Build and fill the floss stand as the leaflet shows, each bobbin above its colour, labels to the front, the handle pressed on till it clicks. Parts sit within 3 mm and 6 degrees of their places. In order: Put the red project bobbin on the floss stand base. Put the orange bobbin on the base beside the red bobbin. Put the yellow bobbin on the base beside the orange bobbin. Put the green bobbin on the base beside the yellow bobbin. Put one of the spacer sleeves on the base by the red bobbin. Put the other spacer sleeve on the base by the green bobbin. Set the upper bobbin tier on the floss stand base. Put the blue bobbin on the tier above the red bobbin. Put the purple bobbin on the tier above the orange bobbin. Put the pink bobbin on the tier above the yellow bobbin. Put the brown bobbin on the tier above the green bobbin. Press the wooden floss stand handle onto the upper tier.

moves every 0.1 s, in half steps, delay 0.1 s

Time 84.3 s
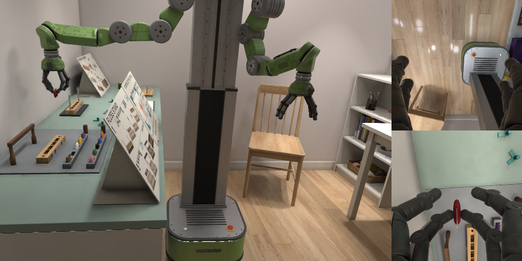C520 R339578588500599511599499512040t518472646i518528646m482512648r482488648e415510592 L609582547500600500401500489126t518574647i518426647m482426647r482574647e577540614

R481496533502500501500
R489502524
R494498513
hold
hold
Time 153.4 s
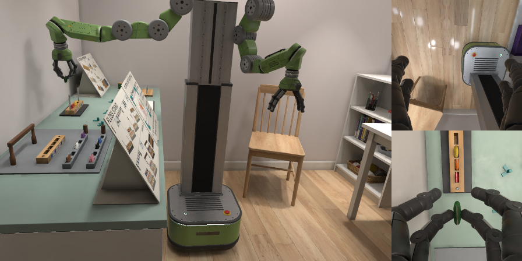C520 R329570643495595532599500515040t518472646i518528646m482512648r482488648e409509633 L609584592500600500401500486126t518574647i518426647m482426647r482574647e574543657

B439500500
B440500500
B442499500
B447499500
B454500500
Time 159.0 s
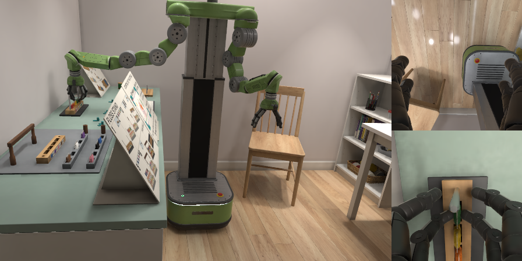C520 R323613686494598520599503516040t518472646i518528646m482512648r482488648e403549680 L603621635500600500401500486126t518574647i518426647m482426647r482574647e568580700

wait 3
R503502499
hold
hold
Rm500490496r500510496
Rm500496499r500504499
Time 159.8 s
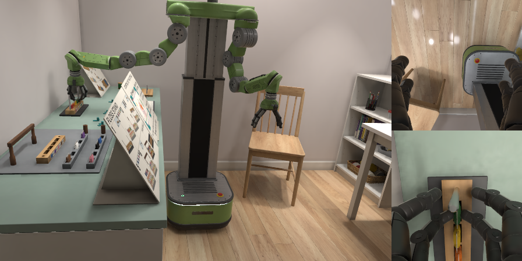C520 R323613686494598520599503516040t518472646i518528646m482512648r482488648e403550679 L603621634500600500401500486126t518574647i518426647m482426647r482574647e568580700

Rt500499500i500501500m500501500r500499500
Rt500498500i500502500m500501500r500499500
Rt500497500i500503500m500502500r500498500
Rt500497500i500503500m500502500r500498500
Rt500496500i500504500m500506499r500494499
Rt500498500i500502500m500512499r500491499
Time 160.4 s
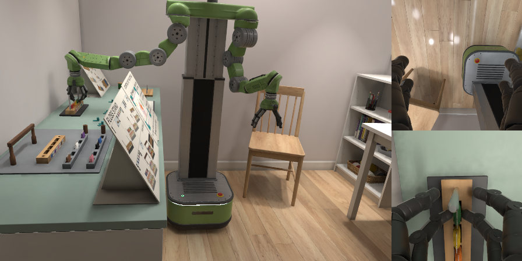C520 R323614686494598520599503516046t518469646i518530647m482514648r482485648e403550679 L603621634500600500401500486126t518574647i518426647m482426647r482574647e568580700

Rt500500501i500499500m500518498r500487499
Rt500503500m500512499
Rt500504500i500496500m500505500
Rt500504500
hold
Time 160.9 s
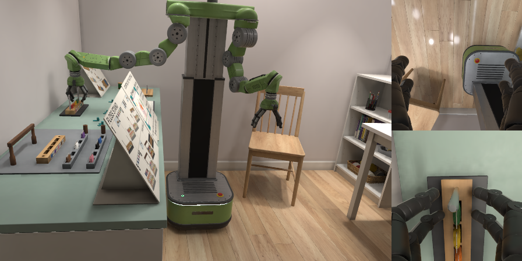C520 R323614686494598520599503516043t518470646i518529647m482529646r482472647e403550679 L603621634500600500401500486126t518574647i518426647m482426647r482574647e568580700

R502492501 L502494501
R502480501e498480499 L502482501e500484500
R502466501e498464499 L502470501e499468502
R502454501e498454499 L502458501e499456502
R504446502e498450499 L501448503e500450500
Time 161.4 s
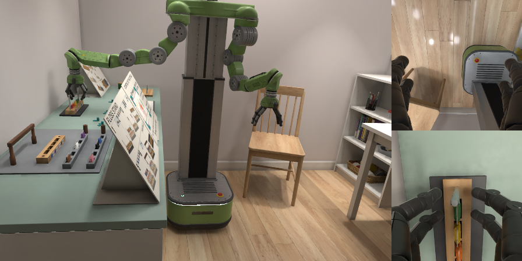C520 R323609686494598521599503516040t518472647i518528646m482528647r482472647e403543679 L603616634500600500401500486126t518574647i518426647m482426647r482574647e568574700

R504442502e498448499 L502442501e500446500
R504446502e498450499 L502448501e500450500
R502452501e498454499 L502454501e500454500
R502454501e496454498 L502454501e500456500
R502454501e498454499 L502456501e500456500
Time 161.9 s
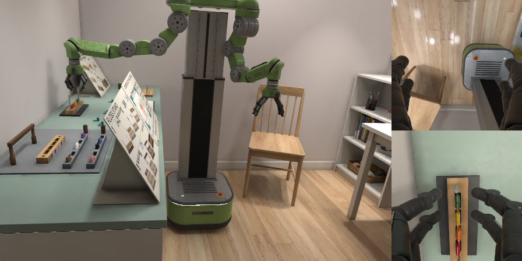C520 R323595686494598520599503516040t518472647i518528646m482528647r482472647e403530679 L603602635500600500401500486126t518574647i518426647m482426647r482574647e568560700

R502454501e498456499 L502458501e500456500
R502456501e498456499 L502458501e500456500
R502456501e498456499 L502456501e500456500
R504456502e498456499 L502458501e500456500
R504460502e498458499 L502462501e499458502
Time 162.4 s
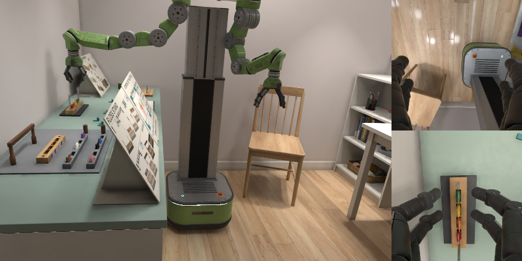C520 R323583686494598521599503516040t518472647i518528646m482528647r482472647e403519679 L603590635500600500401500486126t518574647i518426647m482426647r482574647e568549700

R502468501e498460499 L502470501e499464502
R502482501e496476498 L502484501e499480502
hold
hold
hold
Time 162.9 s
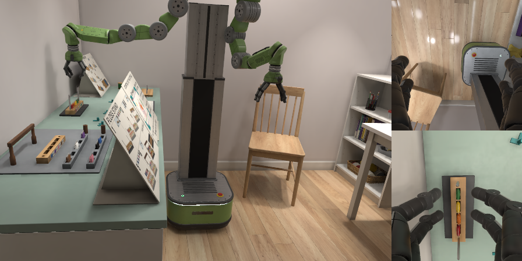C520 R323578686494598521599503516040t518472647i518528646m482528647r482472647e403514679 L603585635500600500401500486126t518574647i518426647m482426647r482574647e568544700

hold
B501500500
B508500500
B520500500
B534500500
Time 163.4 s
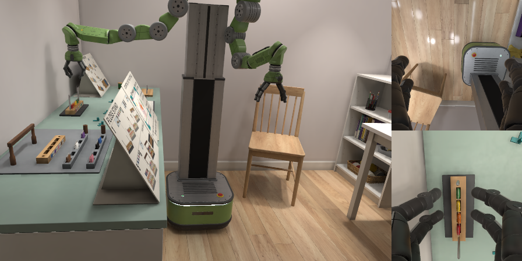C520 R323578684494598520599503516040t518472647i518528646m482528647r482472647e404514676 L603585632500600499401500486126t518574647i518426647m482426647r482574647e569544696

B544501499
B550501499
B550501500
B545500500
B535500500
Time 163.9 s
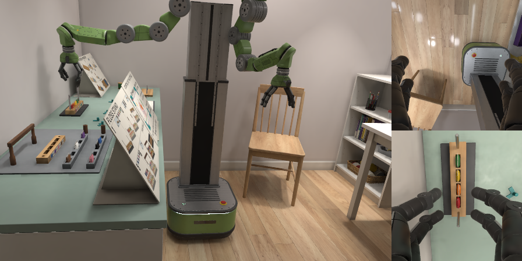C520 R327578657494598521599503516040t518472647i518528646m482528647r482472647e408514651 L607586605500600501401500486126t518574647i518426647m482426647r482574647e573544672

B523500500
hold
hold
hold
hold
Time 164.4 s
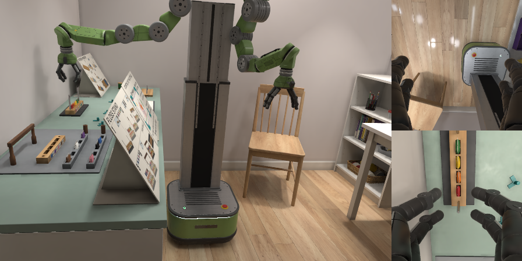C520 R327578654494598520599503516040t518472647i518528646m482528647r482472647e408513646 L607585601500600500401500486126t518574647i518426647m482426647r482574647e573544667

hold
hold
hold
hold
hold
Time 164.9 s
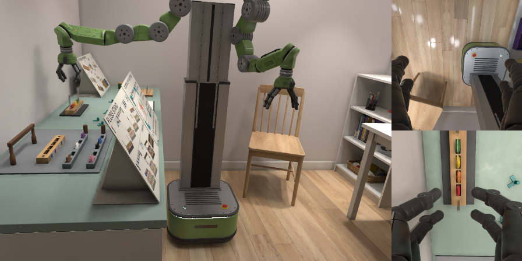C520 R328578652494598521599503516040t518472647i518528646m482528647r482472647e408514646 L608585600500600500401500486126t518574647i518426647m482426647r482574647e573544666

R503498504
R510496494500504500500t500499500i500501500m500501500r500499500
R520496481502510501500
R532498467504516500500
R543506457503520499500
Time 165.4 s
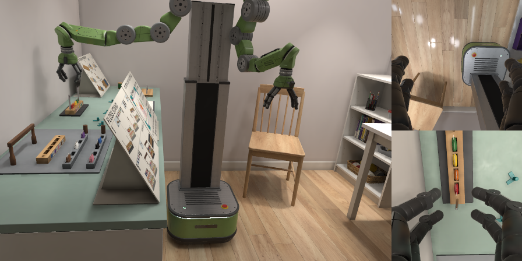C520 R331578649495597522600503509041t518471647i518529646m482529647r482471647e411516643 L607585601500600500401500486126t518574647i518426647m482426647r482574647e573544666

R553512446504524500500
R562516437505530498500
R567520430506534496500
R571524428506536496500
R572526424506536496500
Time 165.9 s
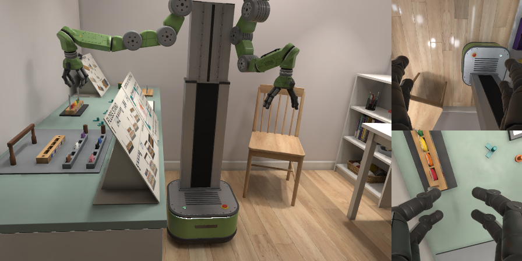C520 R348582631503596527598502481042t518471647i518529646m482529647r482471647e420522635 L608585600500600500401500486126t518574647i518426647m482426647r482574647e573544666

R571526423506536496500
R572526424504536495500
R571526428504536495500
R571528428504536495500
R571530428504536495500
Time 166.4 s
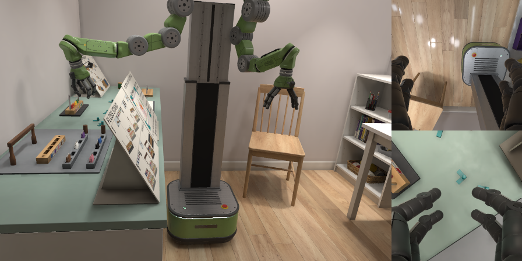C520 R367590611515594529587502450042t518471647i518529646m482529647r482471647e427527627 L608585600500600500401500486126t518574647i518426647m482426647r482574647e573544666

R572530426503536493500
R572530426503536493500
R571530428503536495500
R567530430502534496500
R562528437500532496500
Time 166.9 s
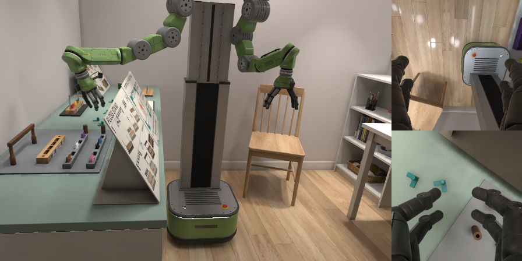C520 R386599591528592526566501425042t518471647i518529646m482529647r482471647e431531619 L607585600500600500401500486126t518574647i518426647m482426647r482574647e573544666

R556526445500528496500
R546524456500524496500
R534522466500518496500
R526518475499512497500
R519514485498508499500
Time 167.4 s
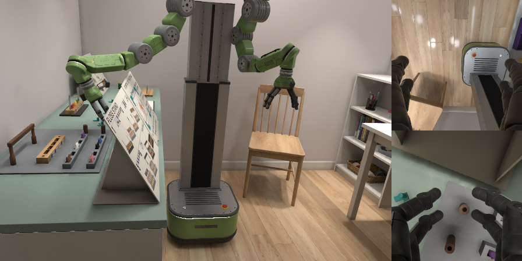C520 R397605579537591521550500413042t518471647i518529646m482529647r482471647e433534614 L608585600500600500401500486126t518574647i518426647m482426647r482574647e573544666

R510508494
hold
R501498503500502500500
hold
hold
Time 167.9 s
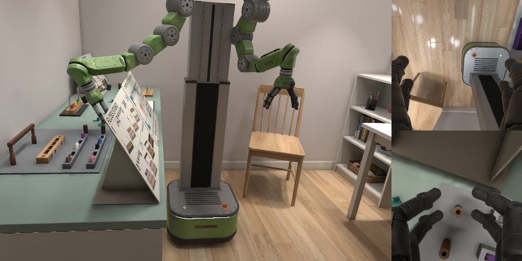C520 R398607578537591520547500412042t518471647i518529646m482529647r482471647e433535614 L607585600500600500401500486126t518574647i518426647m482426647r482574647e573544666

hold
hold
R501496503
hold
R501496503
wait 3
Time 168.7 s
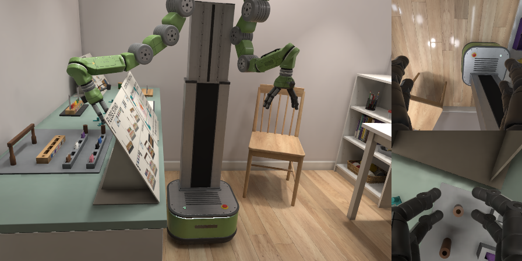C520 R398606578537591520547500412042t518471647i518529646m482529647r482471647e433535614 L608585600500600500401500486126t518574647i518426647m482426647r482574647e573544666

Re498494499
hold
hold
hold
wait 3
R502512501
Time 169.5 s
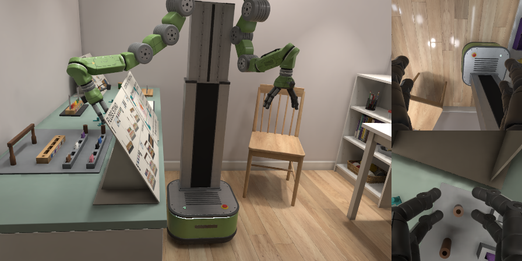C520 R398606578537591520547500412042t518471647i518529646m482529647r482471647e433534614 L608585600500600500401500486126t518574647i518426647m482426647r482574647e573543666

R504526500
R504530500497498501500
R503528499
R502522501
R502516501
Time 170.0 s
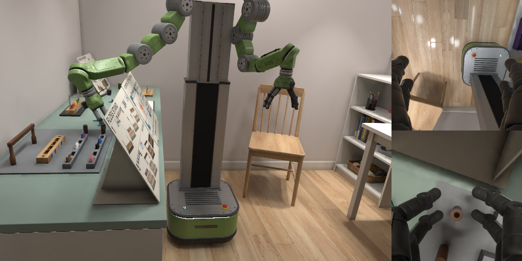C520 R399614577537591520548499413042t518471647i518529646m482529647r482471647e432534613 L607585600500600500401500486126t518574647i518426647m482426647r482574647e573543666

R501510503
R501502503
hold
hold
Rm500490500r500509500
Rm500489500r500512500
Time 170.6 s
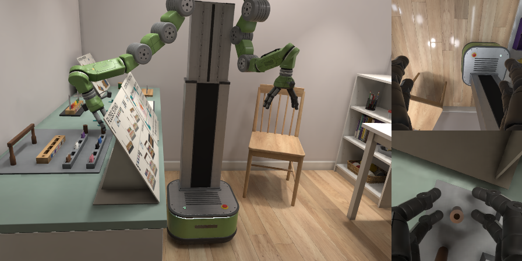C520 R399615577537591520548499412042t518471647i518529646m482529647r482471647e432534613 L608585600500600500401500486126t518574647i518426647m482426647r482574647e573543666

Rm500488500r500512500
Rm500488499r500513499
Rm500487498r500513498
Rm500487497r500513497
Rm500486497r500515495
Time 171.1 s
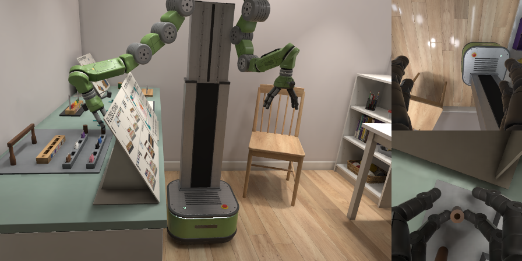C520 R399615577537591520548499412042t518471647i518529646m482515647r482485648e432534613 L608585600500600500401500486126t518574647i518426647m482426647r482574647e573543666

Rm500486496
hold
hold
R501490503
R501480503
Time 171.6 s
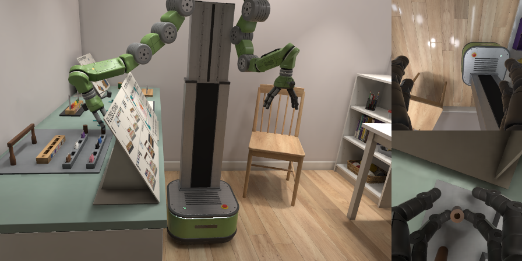C520 R399615577537591520548499412042t518471647i518529646m482515648r482485648e432534613 L608585600500600500401500486126t518574647i518426647m482426647r482574647e573543666

R501468503
R504460502
R504456502
R504460502
R501474503
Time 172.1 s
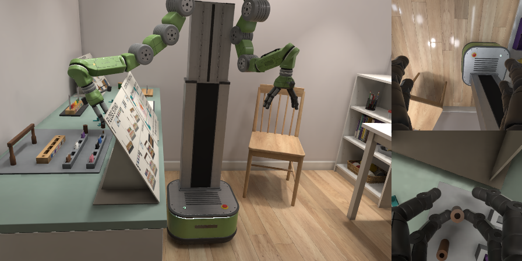C520 R399606577536591519548499412042t518471647i518529646m482515648r482485648e434535615 L608585600500600500401500486126t518574647i518426647m482426647r482574647e573543666

hold
hold
hold
R497484507500496500500
R489470514500490500500
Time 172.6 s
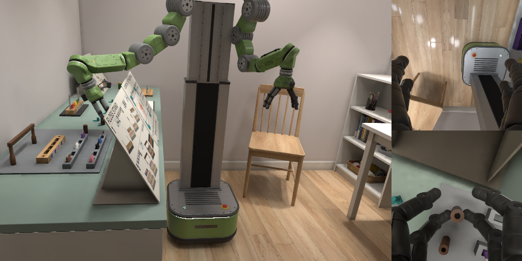C520 R398604578537591520549499413042t518471647i518529646m482515648r482485648e434534615 L607585600500600500401500486126t518574647i518426647m482426647r482574647e573543666

R480466523500484500500
R474470532501478498500
R464472538503470499500
R457474543502466501500
R454476544500464500500
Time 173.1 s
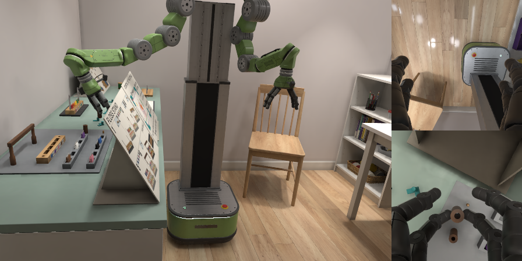C520 R391596585532591527565500424042t518471647i518529646m482515648r482485648e430528615 L608585600500600500401500486126t518574647i518426647m482426647r482574647e573543666

R455478547500464500500
R454480549500464500500
R454482549502464501500
R454482549501464503500
R455484547499462502500
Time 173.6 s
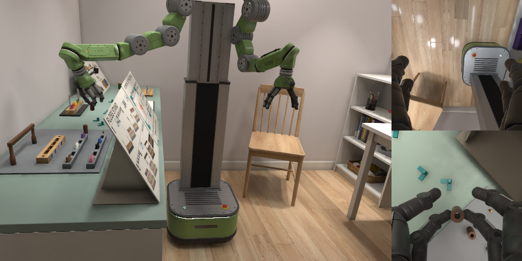C520 R377591598522591536587499450042t518471647i518529646m482515648r482485648e427523618 L608585600500600500401500486126t518574647i518426647m482426647r482574647e573543666

R455486547500462500500
R453486546502464501500
R454486549502464501500
R454488549500464500500
R454488549499464502500
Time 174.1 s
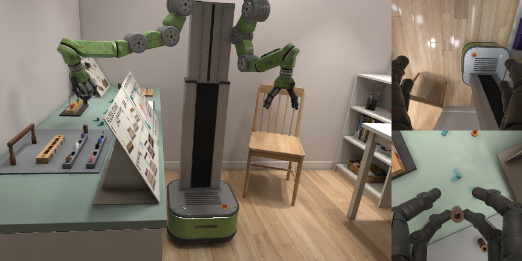C520 R364588610509591541598499482042t518471647i518529646m482515648r482485648e425522623 L607585600500600500401500486126t518574647i518426647m482426647r482574647e573543666

R454490549499464502500
R456490550502464501500
R454488549502462501500
R455490547499462502500
R454492549499464502500
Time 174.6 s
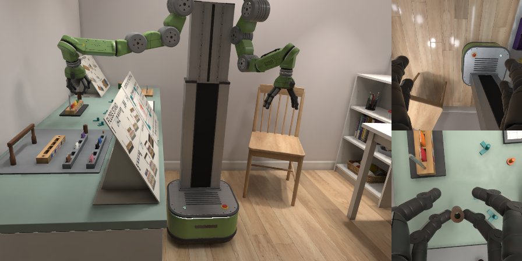C520 R351585623494591542599499516042t518471647i518529646m482515648r482485648e425523629 L608585600500600500401500486126t518574647i518426647m482426647r482574647e573543666

R454492549499464502500
R456494550500464500500
R456494550502464501500
R454494549501464503500
R459496543499468502500
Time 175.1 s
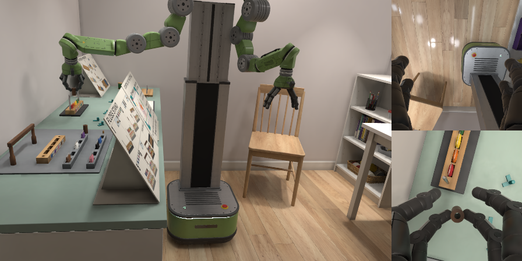C520 R337584635481591538588498548042t518471647i518529646m482515648r482486648e423524635 L607585600500600500401500486126t518574647i518426647m482426647r482574647e573543666

R466498539499472502500
R471500533499476502500
R476500526499480502500
R484502519499484502500
R490504515500490500500
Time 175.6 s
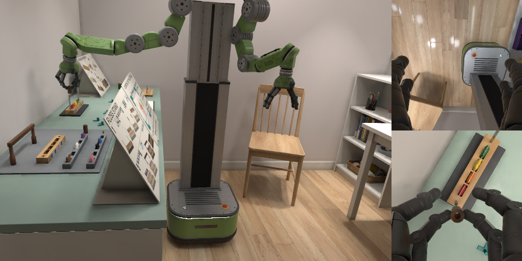C520 R328584644473591532574499567042t518471647i518529646m482515648r482486648e421524640 L607585600500600500401500486126t518574647i518426647m482426647r482574647e573543666

R497504507500496500500
hold
hold
R502498501
hold
R502500501501498498500
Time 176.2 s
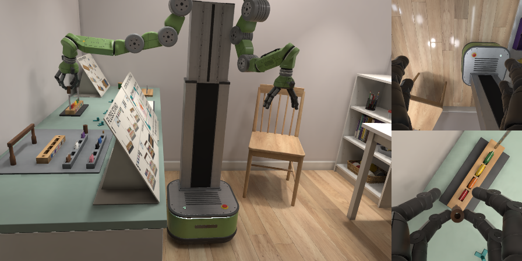C520 R327585645472591531572499569042t518471647i518529646m482515648r482486648e420524640 L608585600500600500401500486126t518574647i518426647m482426647r482574647e573543666

R500504500504498497500
R500510500504500497500
R500516500
R502528501
R502536501
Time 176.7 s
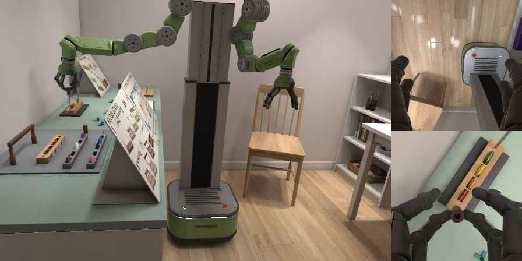C520 R327589645473591533572496569042t518471647i518529646m482515648r482486648e419524639 L607585600500600500401500486126t518574647i518426647m482426647r482574647e573543666

R504544502
R504550502
R502552501
R502548501
R502538501
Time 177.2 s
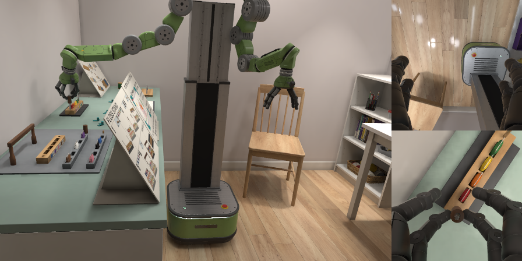C520 R327602644474591533572496569042t518471647i518529646m482515648r482485648e417527639 L608585600500600500401500486126t518574647i518426647m482426647r482574647e573543666

R503528504
R503518504
R502510501
hold
hold
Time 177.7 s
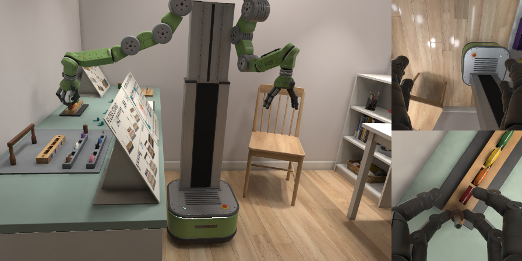C520 R327608644473591533572496569042t518471647i518529646m482515648r482485648e416527639 L608585600500600500401500486126t518574647i518426647m482426647r482574647e573543666

hold
Rm500490496r500511496
Rm500496499r500504499
Rm500501500r500499500
Rt500498500i500502500m500501500
Rt500497500i500503500m500502500r500498500
Rt500496500i500504500m500502500r500498500
Rt500496500i500505500m500505499r500494499
Rt500498500i500502500m500509499r500490499
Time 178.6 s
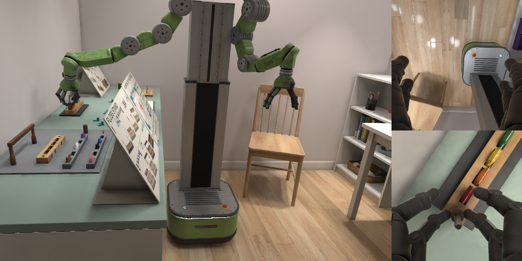C520 R327608645473591533572496569048t518468647i518532646m482518648r482483648e416527639 L607585600500600500401500486126t518574647i518426647m482426647r482574647e573543666

Rt500501500i500499500m500512499r500488499
R504494502t500503500i500497500m500509499r500492499
R504482502t500504500i500496500m500505499
R504470500
R509454491498502499500
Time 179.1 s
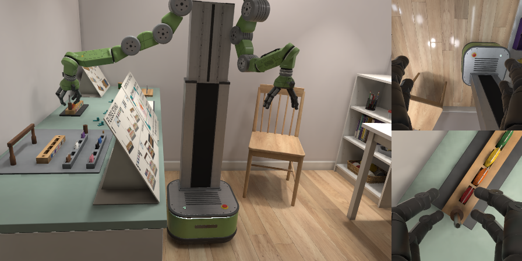C520 R327606645473591532572497569045t518470647i518531647m482529647r482471646e417527639 L607585600500600500401500486126t518574647i518426647m482426647r482574647e573543666

R518448476496508498500
R533452454497514496500e516486481 Le500502500
R547462436495518496500e519488474 Le500504500
R555476422494520495500e521494470 Le500504500
R561490416494522495500e520500468 Le500504500
